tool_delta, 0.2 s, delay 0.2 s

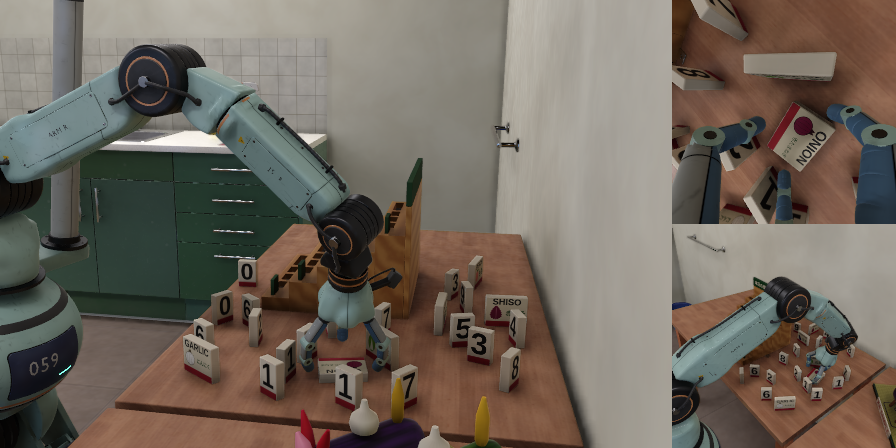R 14 472 1070, -3 92 40, 3 40 -92, 89, tips 0 -32 147, 53 31 147, -55 32 146. Base. Camera 1333, 0 24 97, 100 0 0

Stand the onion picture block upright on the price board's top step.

R498499491532500497499t500500500i500500500m499500500
